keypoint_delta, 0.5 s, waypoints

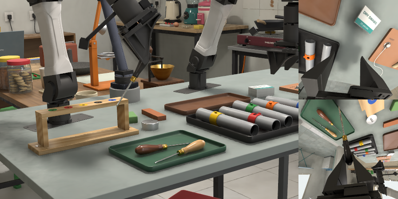R -20 171 1170, 58 81 -2, -17 15 97, 21. L 399 263 1531, 2 100 2, 72 -3 69, 75. Camera 370, -1 22 97, 100 3 0

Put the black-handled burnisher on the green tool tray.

R605555482397544492386541468
